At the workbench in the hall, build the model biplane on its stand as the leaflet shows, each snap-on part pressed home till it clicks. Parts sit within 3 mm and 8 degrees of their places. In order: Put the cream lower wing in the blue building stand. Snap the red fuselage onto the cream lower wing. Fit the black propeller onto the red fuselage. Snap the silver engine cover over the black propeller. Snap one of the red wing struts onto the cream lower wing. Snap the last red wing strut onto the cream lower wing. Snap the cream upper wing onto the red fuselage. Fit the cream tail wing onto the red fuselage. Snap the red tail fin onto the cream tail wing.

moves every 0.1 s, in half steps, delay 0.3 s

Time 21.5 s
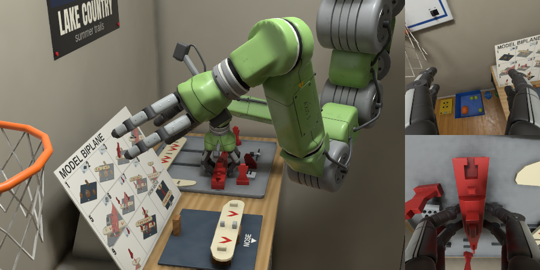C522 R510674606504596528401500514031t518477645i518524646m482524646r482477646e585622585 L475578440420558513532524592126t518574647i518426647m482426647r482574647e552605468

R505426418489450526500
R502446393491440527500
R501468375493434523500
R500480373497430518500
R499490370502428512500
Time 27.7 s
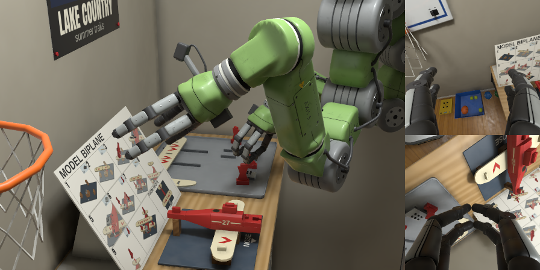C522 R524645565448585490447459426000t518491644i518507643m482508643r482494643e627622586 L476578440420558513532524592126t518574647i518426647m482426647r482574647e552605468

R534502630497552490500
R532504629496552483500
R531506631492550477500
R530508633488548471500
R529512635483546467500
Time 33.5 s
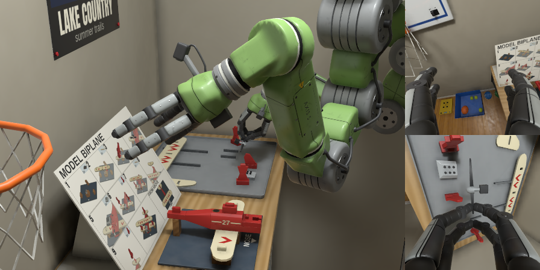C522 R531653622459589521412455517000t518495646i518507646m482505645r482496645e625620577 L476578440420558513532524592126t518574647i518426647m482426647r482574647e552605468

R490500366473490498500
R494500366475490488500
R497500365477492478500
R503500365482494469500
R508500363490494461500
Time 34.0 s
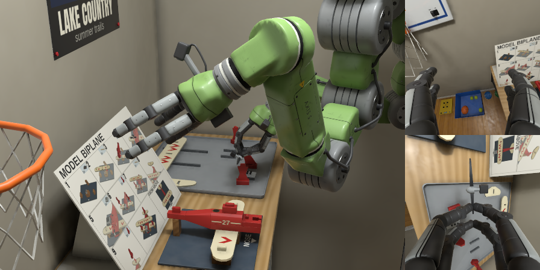C522 R525651585445584502418446520000t518495646i518507646m482505645r482496645e634619583 L476578440420558513532524592126t518574647i518426647m482426647r482574647e552605468

R517500362498496458500e389490475
R523502365505496457500e386486452
R528508371512498460500
R532514384517498464500
R530526420512500475500
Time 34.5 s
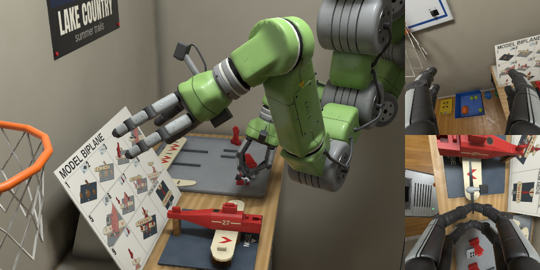C522 R528651550469595491406472522000t518495646i518507646m482505645r482496645e613618585 L476578440420558513532524592126t518574647i518426647m482426647r482574647e552605468

R522532457505500487500
R512526486502500494500
R506510496
hold
hold
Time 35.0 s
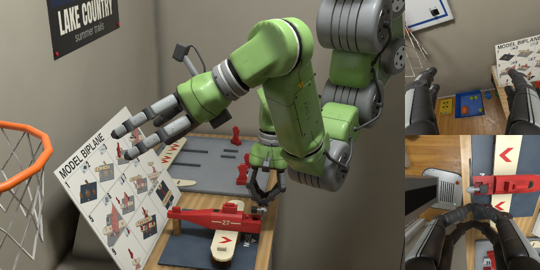C522 R535657526494600502402494519000t518495646i518507646m482505645r482496645e597613572 L475579440420558513532523592126t518574647i518426647m482426647r482574647e552604468

R502504501498504499500
R502508501496506498500t501530480i500456465
R504510502
R503508503
R503506503499500502500
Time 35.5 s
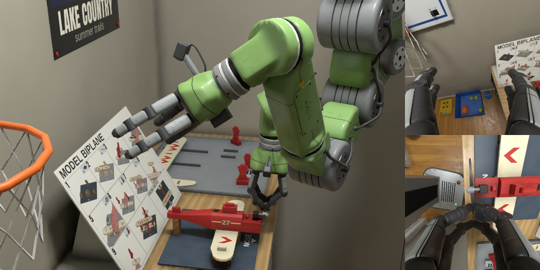C522 R535658526495600502402495519000t518495646i518507646m482505645r482496645e596613572 L476578440420558513532524592126t518574647i518426647m482426647r482574647e552604468

R502502505
R501502503
R500500500
R502500496
R504500495
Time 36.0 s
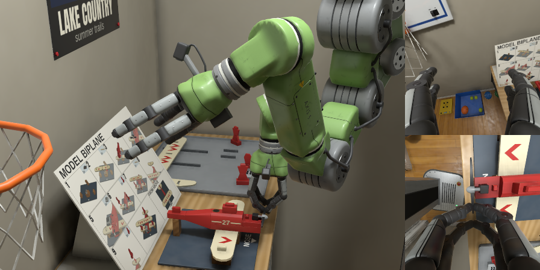C522 R535660526495600501403495522000t519495646i518507646m482505645r482496645e597614573 L476578440420558513532524592126t518574647i518426647m482426647r482574647e552604468

R506502500
R505502504
R502500505
R498500504
R499502502
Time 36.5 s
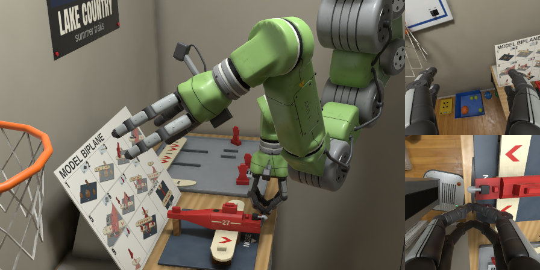C522 R536660525495600501403495522000t519495646i518507646m482505645r482496645e597614573 L476578440420558513532524592126t518574647i518426647m482426647r482574647e552604468

R500504500
hold
hold
hold
R500490500
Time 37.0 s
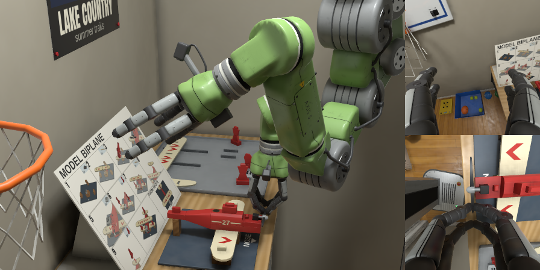C522 R536661526495600501402495522000t519495646i518507646m482505645r482496645e597615573 L476578440420558513532524592126t518574647i518426647m482426647r482574647e552604468

R500482500
R500484500
hold
hold
hold
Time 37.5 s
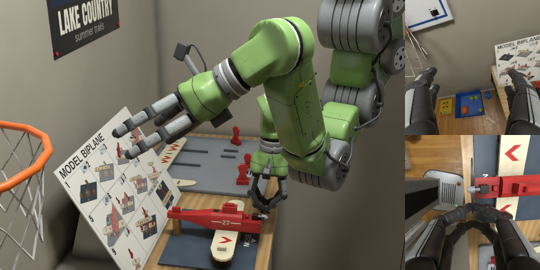C522 R536660526495600501402495522000t519495646i518507646m482505645r482496645e597614573 L476578440420558513532524592126t518574647i518426647m482426647r482574647e552604468

R502500501503498497500
R502500501506494496500
R500500500505494498500
R502500501504496500500
R502504501
R501506503
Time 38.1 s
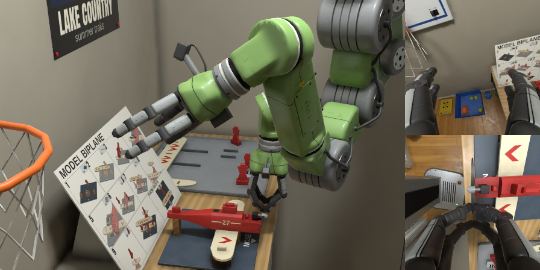C522 R535659526497600503402496520000t519495646i518507646m482505645r482496645e596613572 L476578440420558513532524592126t518574647i518426647m482426647r482574647e552604468

hold
R500502504
R502502501
R503502499
R505500498
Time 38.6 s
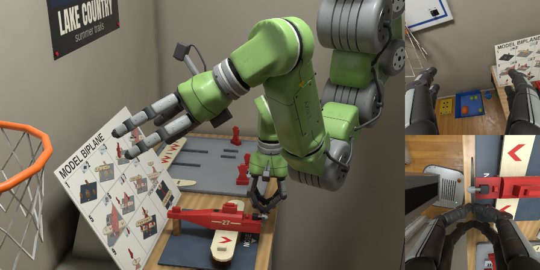C522 R535660526497600505402496518000t519495646i518507646m482505645r482496645e595613571 L476578440420558513532524592126t518574647i518426647m482426647r482574647e552604468

R506500500t499530480i501456465
R505502504i501456464
R502502505
R498500504i501456464
R499500502i501456464
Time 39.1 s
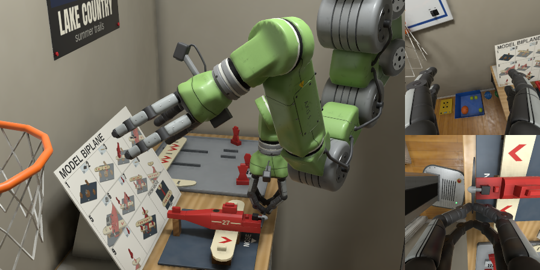C522 R536660526497600505402496518000t519495646i518507646m482505645r482496645e596613571 L476578440420558513532524592126t518574647i518426647m482426647r482574647e552604468

R500502500i501456464
R503504499i501456464
Ri501456464
hold
hold
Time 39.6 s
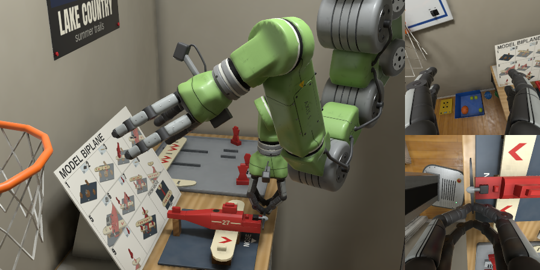C522 R535661526497600505402496518000t518495646i518507646m482505645r482496645e595613571 L476578440420558513532524592126t518574647i518426647m482426647r482574647e552604468

R502500501
R502502501
R502504501
R502506501
R502506501
R502504501
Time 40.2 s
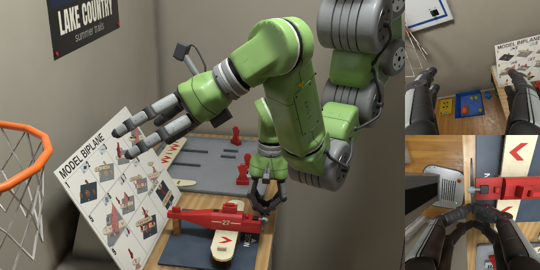C522 R535661526497600505402496518000t518495646i518507646m482505645r482496645e595614571 L476578440420558513532524592126t518574647i518426647m482426647r482574647e552604468

R502502501
hold
hold
Rt500516492i501474486m500477487r500524486
Rt500499500i500499500m500499500r500501500
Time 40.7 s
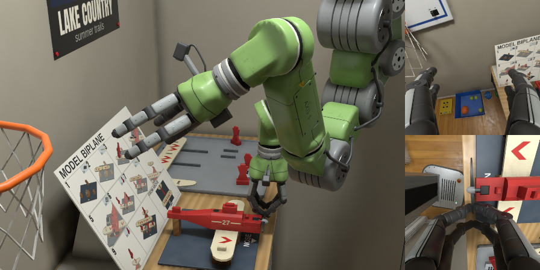C522 R535663526497600505402496518000t518495646i518507646m482505645r482496645e596614571 L476578440420558513532524592126t518574647i518426647m482426647r482574647e552604468

Ri500501500m500501500r500499500
Rt500499500i500501500m500501500r500499500
Rt500499499i500501499m500501499r500499499
Rt500498499i500502499m500502499r500498499
Rt500491500i500509500m500508500r500490500
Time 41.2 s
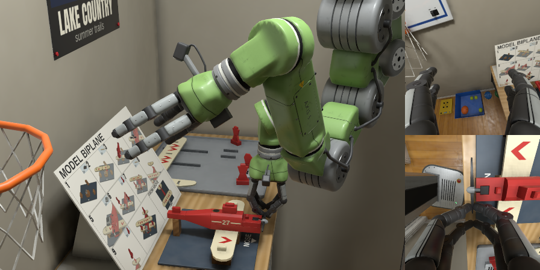C522 R535663526497600505402496518001t518492647i518509647m482507646r482495646e596614571 L476578440420558513532524592126t518574647i518426647m482426647r482574647e552604468

Rt500490500i500510500m500508500r500489500
Rt500493501i500507501m500507501r500491501
Rm500504501r500495501
hold
hold
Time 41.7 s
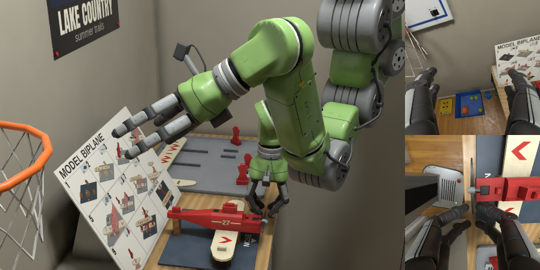C522 R535663526497600505402496518015t518485646i518516646m482514646r482487646e596614571 L476578440420558513532524592126t518574647i518426647m482426647r482574647e552604468

Rm500501500
hold
R504492502
R504478502
R501468498
R499470491
R496478479
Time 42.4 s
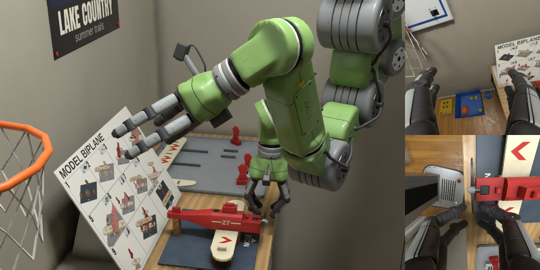C522 R535662526497600504402496518020t518482647i518519647m482518647r482483647e596614571 L476578440420558513532524592126t518574647i518426647m482426647r482574647e552604468

R493488469
R494500467
R497508475
R499512487
R502512496
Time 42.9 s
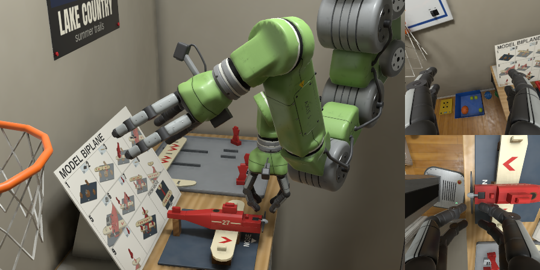C522 R534656522497600505402496518020t518482647i518519647m482518647r482483647e593611568 L476578440420558513532524592126t518574647i518426647m482426647r482574647e552604468

R502510501
R504510502
R502506501
hold
R502496501
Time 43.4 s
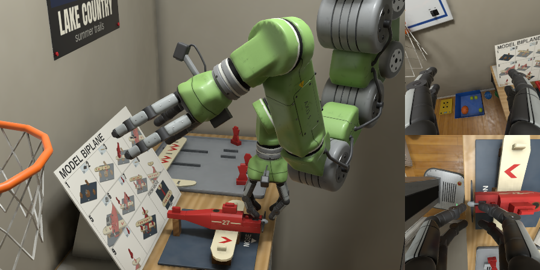C522 R534659518497600505402496518020t518482647i518518647m482518647r482483647e591611566 L476578440420558513532524592126t518574647i518426647m482426647r482574647e552604468

R504484502
R502478501
R502484501
hold
hold
hold
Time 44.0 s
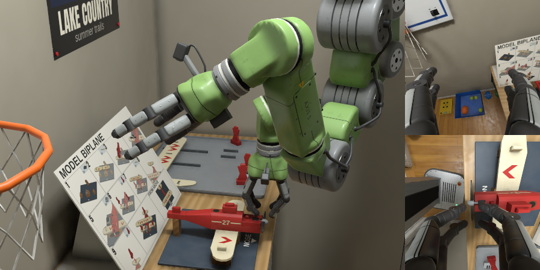C522 R533657518497600504402496518020t518482647i518519647m482518647r482483647e591610566 L475578440420558513532524592126t518574647i518426647m482426647r482574647e552604468

R503478510497500503500t500495500i500505500m500505500r500494500
R502458522493500508500t500489500i500510500m500511500r500489500
R503460557482500523500t500484500i500515500m500516500r500484500
R505476595473500539500r500487500
R508490624471502551500i500508500
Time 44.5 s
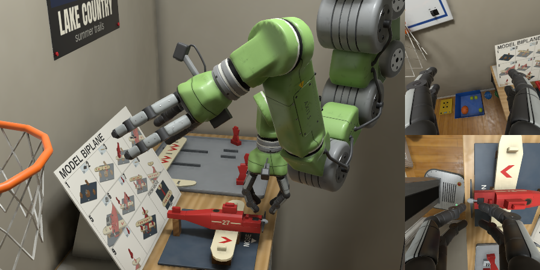C522 R533654519496600503402495518025t518480647i518520647m482520647r482480647e592610567 L475578440420558513532524592126t518574647i518426647m482426647r482574647e552604468

R507494632475502557500
R502498633485504552500
R499498629498506542500
R498502627513508522500
R495504625526510504500
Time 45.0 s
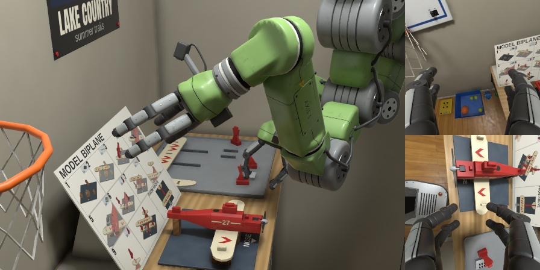C522 R533649544460590482410464523053t518465647i518534647m482534647r482466647e618617588 L476578441420558513532524592126t518574647i518426647m482426647r482574647e552604468

R492508622538512481500
R491512617546514460500
R491516608547516448500
R490520599546516441500
R491532585542514439500
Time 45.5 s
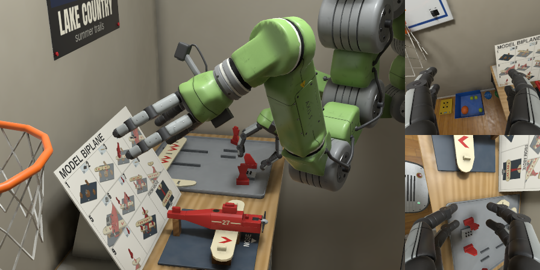C522 R532649573452587496414454523053t518465647i518534647m482534647r482466647e635616587 L476578440420558513532524592126t518574647i518426647m482426647r482574647e552604468

R495542571535512445500
R499546549527508459500
R502542531517506474500
R505526515510502487500
hold
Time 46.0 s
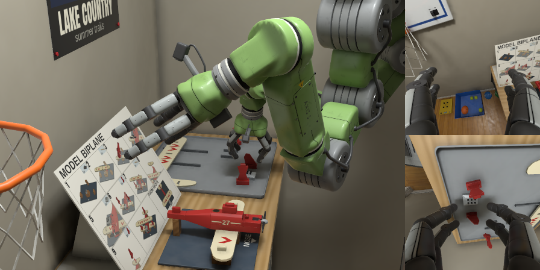C522 R530658599502593536403493523053t518465647i518534647m482534647r482466647e607616583 L475578440420558513532524592126t518574647i518426647m482426647r482574647e552604468

hold
hold
R503516508
R506534513
R506544517
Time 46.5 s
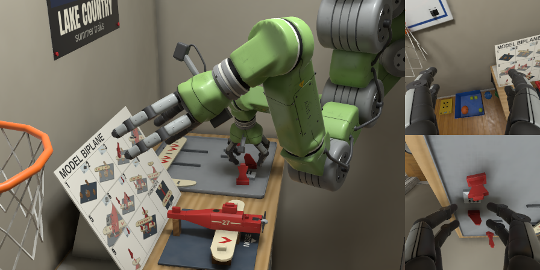C522 R531663602511591541403500524053t518465647i518534647m482534647r482466647e601616583 L476578440420558513532524592126t518574647i518426647m482426647r482574647e552604468

R506544517
R507538516
R506528511
R504514506
hold
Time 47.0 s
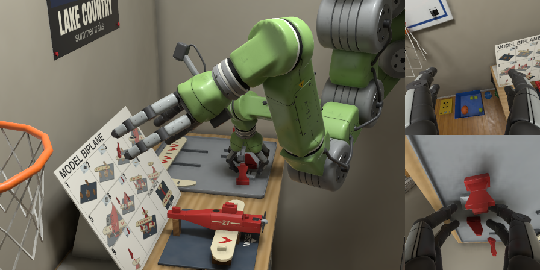C522 R532672605511591541403501524053t518465647i518534647m482534647r482466647e602618583 L475578440420558513532524592126t518574647i518426647m482426647r482574647e552604468

hold
Ri500501500
Rt500503500i500498500m500497500r500503500
Rt500509500i500492500m500492500r500509500
Rt500503500i500497500m500497500r500503500
Rt501507498i500489498m500490498r500510498
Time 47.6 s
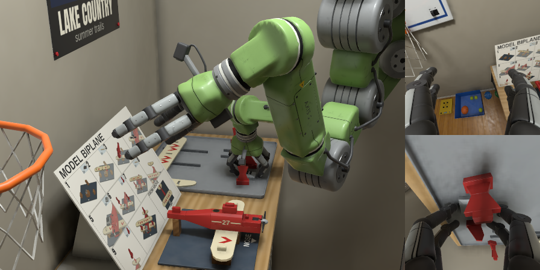C522 R532674606510591541403500524052t518465647i518534646m482534647r482466647e603619583 L476578440420558513532524592126t518574647i518426647m482426647r482574647e552604468

Rt501512497i500482496m500483496r500516496
Rt500513496i500481495m500482495r500518495
Rt500513497
Rt500513497i500483496m500493498r500507498
Rt500513497m500497500
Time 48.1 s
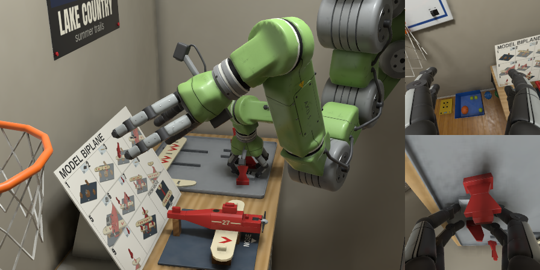C522 R532674606510591541403500524039t518472646i518527645m482520644r482480645e603619583 L476578440420558513532524592126t518574647i518426647m482426647r482574647e552604468

hold
hold
R489498506
R476496512e474504500
R465496518t500511497i500486497m500503501r500497501
R462498519t500507499i500490498m500508502r500492503
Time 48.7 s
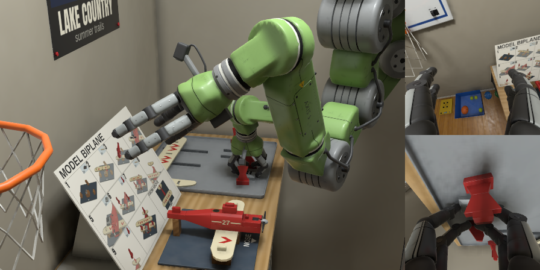C522 R532674606510591541403500524038t518472646i518526646m482510642r482490642e603619583 L476578440420558513532524592126t518574647i518426647m482426647r482574647e552604468

R460498518t500506499i500492499m500509503r500491503
R462500519i500491498
R467502517499500502500i500490498m500503501r500498501
R473504513i500491498r500499500
R485504509
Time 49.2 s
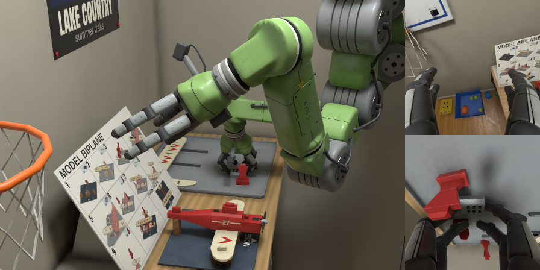C522 R523674610511591541403501524039t518472647i518527646m482516644r482484644e594619583 L475578440420558513532524592126t518574647i518426647m482426647r482574647e552605468

Rt500508498i500491498m500499499r500501499
Rt500510498i500489498m500497499r500503499
Rt500511497i500488497m500495498r500505499
R502500501t500512497i500486497m500494499r500506499
Rm500496499r500504499
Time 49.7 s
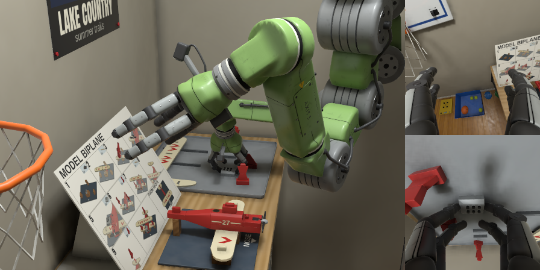C522 R517674612510591541403500524039t518472647i518526646m482519645r482481644e588618584 L476578440420558513532524592126t518574647i518426647m482426647r482574647e552605468

hold
hold
hold
hold
hold
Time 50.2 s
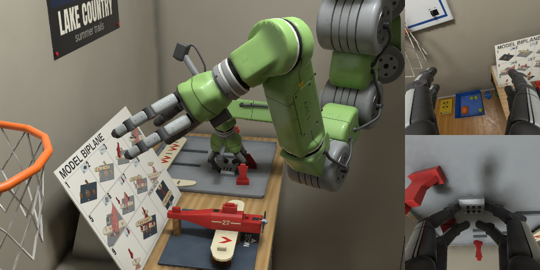C522 R517674612510591541403500524038t518472647i518527646m482513643r482487643e588618584 L475578440420558513532524592126t518574647i518426647m482426647r482574647e552605468

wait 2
Rt500505499i500493499
Rt500499500i500500501
Ri500501500m500501500r500499500
R502500501t500499500i500502500m500502500r500498500
Rt500499500i500503500m500503500r500497500
Rt500497500i500504500m500504500r500496500
Rt500492499i500510500m500516502r500484502
Rt500491499i500511500m500517503r500483503
Rt500496500i500511500m500515503r500485503
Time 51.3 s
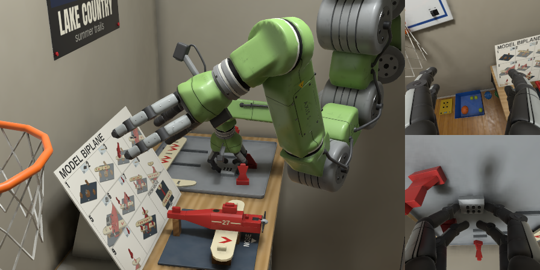C522 R517674612510591541403500524042t518470647i518528646m482514643r482486643e588618584 L475578440420558513532524592126t518574647i518426647m482426647r482574647e552605468

Rt500501500i500508500r500491501
Rt500504501m500504501r500496501
Rt500503500
Rm500502500
Ri500500501r500499500
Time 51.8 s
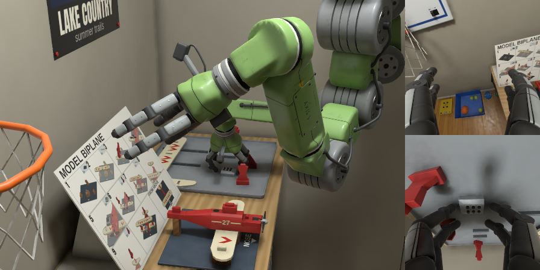C522 R517674612510591541403500524060t518463646i518540646m482532646r482467646e588618584 L475578440420558513532524592126t518574647i518426647m482426647r482574647e552605468

Ri500502501m500499500r500501500
R503490499498496499500t500502500i500496501m500498500r500502500
R502478494497492497500i500495500
R500472494490476492500i500495500
R500478494484458487500i500495500
R502484496479444483500i500499500m500499500r500501500
R501484498477436482500t500505499i500494499m500493499r500507499
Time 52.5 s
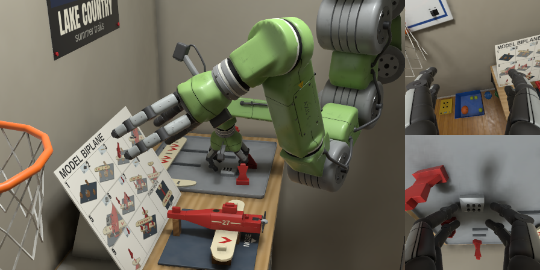C522 R517672612510591540402501521056t518467647i518539647m482533647r482467647e588618584 L475578440420558513532524592126t518574647i518426647m482426647r482574647e552605468

R502484501476434484500t500501500i500497500m500499500r500501500
R502486501476432486500m500501500r500499500
R502486501477432488500
R502486501478432491500
R504486502480432492500
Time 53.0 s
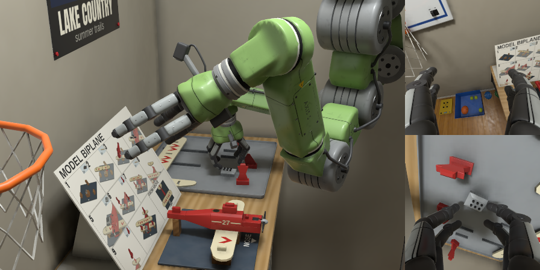C522 R516667610506596528405514472046t518470646i518533646m482529646r482471646e589617585 L476578440420558513532524592126t518574647i518426647m482426647r482574647e552605468

R502486501479430494500
R502484501479432498500
R502486501481436499500
R502494501487450501500
R501506498491466501500
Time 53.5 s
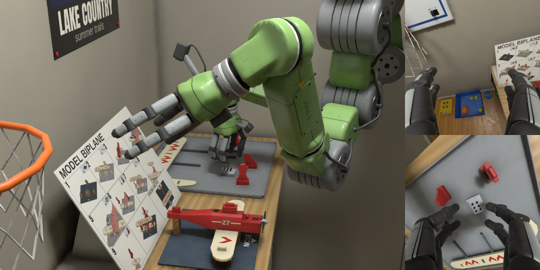C522 R516665610503599513435512425048t518469647i518532647m482532646r482468646e589616588 L475578440420558513532524592126t518574647i518426647m482426647r482574647e552605468

R502510496495482502500
R501506498497492501500
R502500501
hold
Re500488500 Le506494507
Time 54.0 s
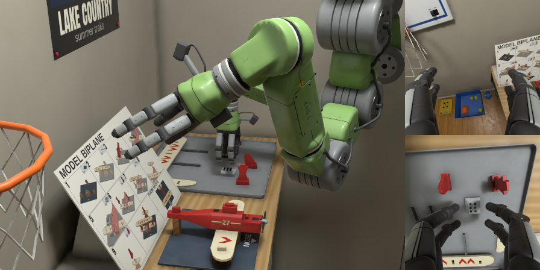C522 R516664609500600500475500403048t518469647i518532647m482532646r482468646e589617589 L475578440420558513532524592126t518574647i518426647m482426647r482574647e552605468

R502510501
R502526501
R504544500
R502548501
R502544501
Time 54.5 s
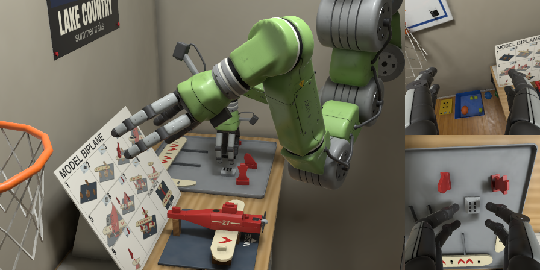C522 R516664609500600500476500403048t518469647i518532647m482532646r482468646e589615589 L475578440420558513532524592126t518574647i518426647m482426647r482574647e553604469

R502532501
R503518499
R504508500
hold
hold
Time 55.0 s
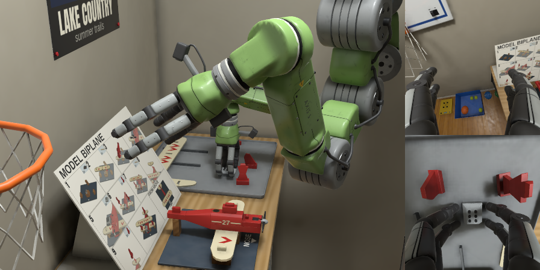C522 R516675609500600500476500403048t518469647i518532647m482532646r482468646e590618589 L475578440420558513532524592126t518574647i518426647m482426647r482574647e553604469

Ri500499500
Rt500505500i500494500m500494500r500506500
Ri500490500m500490500r500510500
Rt500505500i500490500m500490500r500510500
Rt500505500i500495500m500495500r500505500
Rt501500500i500499500m500499500r500501500
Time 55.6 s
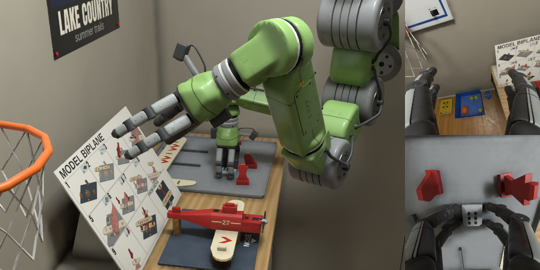C522 R516676609500600500476500403044t518471647i518531647m482530646r482470646e590618589 L475578440420558513532524592126t518574647i518426647m482426647r482574647e553604469

Rt500514496i500480493m500479493r500521493
Rt500526489i500463482m500462482r500538482
Rt500534483i500453472m500453472r500548472
Ri500455473
Rr500546473
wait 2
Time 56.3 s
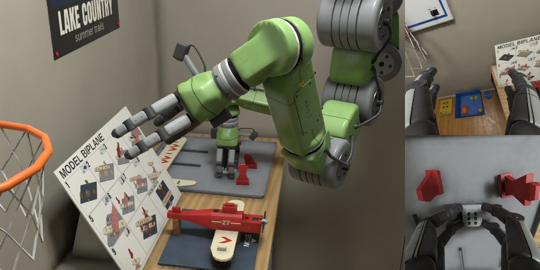C522 R516676609500600500476500403031t518476646i518523646m482523646r482476646e590618589 L475578440420558513532524592126t518574647i518426647m482426647r482574647e552604469

R502476501
R503450497502500505500
R503418486505498524500
R510402470509498541500
R514404439507498552500
R518418408503498555500
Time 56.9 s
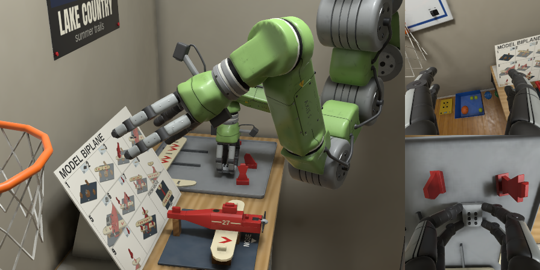C522 R516673609499600500476500403031t518476646i518523646m482523646r482476646e591618589 L475578440420558513532524592126t518574647i518426647m482426647r482574647e553604469

R518440386495496554500
R517458378488494547500
R514474374480492533500e578504516 Le500498500
R513482372477490521500
R512488369477488504500
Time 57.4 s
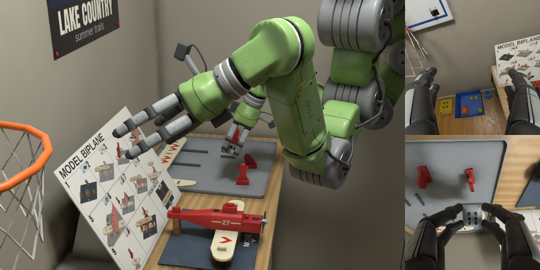C522 R518650591458590504479494402031t518476646i518523646m482523646r482476646e617619583 L476578440420558513532524592126t518574647i518426647m482426647r482574647e553604469

R512492369479488489500
R509494366485490472500
R509498366494492461500
R506502362505494450500
R505508364514494445500
